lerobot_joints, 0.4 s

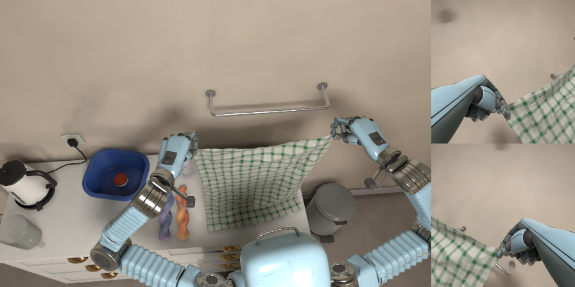R joints 50 84 17 118 89 -77 37, 451 -230 1415, 34 29 -89, 88 24 41, 0, tips 19 83 125, 19 94 128, 6 69 79, -10 65 58, -22 62 51. L joints 56 77 15 123 84 -84 42, 442 202 1409, 34 -30 -89, -88 25 -41, 0, tips 17 -79 126, 18 -94 128, 7 -71 80, -9 -65 57, -22 -62 51. Torso joints 443. Camera -44 156 2232, 52 -2 -86, -7 -100 -2
{"right_j1.pos": 49.7, "right_j2.pos": 83.7, "right_j3.pos": 16.9, "right_j4.pos": 118.1, "right_j5.pos": 88.5, "right_j6.pos": -76.7, "right_j7.pos": 37.3, "right_grip.pos": 0, "right_thumb_x.pos": 18.7, "right_thumb_y.pos": 83.2, "right_thumb_z.pos": 125.2, "right_index_x.pos": 18.8, "right_index_y.pos": 93.5, "right_index_z.pos": 128.3, "right_middle_x.pos": 6.4, "right_middle_y.pos": 68.6, "right_middle_z.pos": 79.1, "right_ring_x.pos": -9.5, "right_ring_y.pos": 64.6, "right_ring_z.pos": 57.7, "right_little_x.pos": -21.9, "right_little_y.pos": 62.2, "right_little_z.pos": 51.0, "left_j1.pos": 56.0, "left_j2.pos": 77.1, "left_j3.pos": 15.1, "left_j4.pos": 122.8, "left_j5.pos": 84.0, "left_j6.pos": -83.7, "left_j7.pos": 42.3, "left_grip.pos": 0, "left_thumb_x.pos": 17.4, "left_thumb_y.pos": -78.9, "left_thumb_z.pos": 126.4, "left_index_x.pos": 18.0, "left_index_y.pos": -94.3, "left_index_z.pos": 128.0, "left_middle_x.pos": 6.7, "left_middle_y.pos": -71.4, "left_middle_z.pos": 79.8, "left_ring_x.pos": -9.5, "left_ring_y.pos": -64.9, "left_ring_z.pos": 57.5, "left_little_x.pos": -21.5, "left_little_y.pos": -62.3, "left_little_z.pos": 50.7, "t1.pos": 443.1}

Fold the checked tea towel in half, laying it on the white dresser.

{"right_j1.pos": 61.6, "right_j2.pos": 89.6, "right_j3.pos": 11.0, "right_j4.pos": 114.2, "right_j5.pos": 94.6, "right_j6.pos": -79.3, "right_j7.pos": 39.0, "right_grip.pos": 1, "right_thumb_x.pos": 17.9, "right_thumb_y.pos": 101.6, "right_thumb_z.pos": 116.7, "right_index_x.pos": 22.3, "right_index_y.pos": 70.2, "right_index_z.pos": 118.5, "right_middle_x.pos": 7.4, "right_middle_y.pos": 67.8, "right_middle_z.pos": 75.0, "right_ring_x.pos": -9.7, "right_ring_y.pos": 64.6, "right_ring_z.pos": 58.0, "right_little_x.pos": -21.2, "right_little_y.pos": 62.2, "right_little_z.pos": 51.2, "left_j1.pos": 66.3, "left_j2.pos": 82.6, "left_j3.pos": 12.9, "left_j4.pos": 117.9, "left_j5.pos": 91.0, "left_j6.pos": -87.6, "left_j7.pos": 43.1, "left_grip.pos": 0, "left_thumb_x.pos": 18.4, "left_thumb_y.pos": -97.7, "left_thumb_z.pos": 118.9, "left_index_x.pos": 22.5, "left_index_y.pos": -73.1, "left_index_z.pos": 119.2, "left_middle_x.pos": 7.4, "left_middle_y.pos": -70.5, "left_middle_z.pos": 75.8, "left_ring_x.pos": -9.7, "left_ring_y.pos": -65.3, "left_ring_z.pos": 57.4, "left_little_x.pos": -21.3, "left_little_y.pos": -62.2, "left_little_z.pos": 51.1, "t1.pos": 443.2}
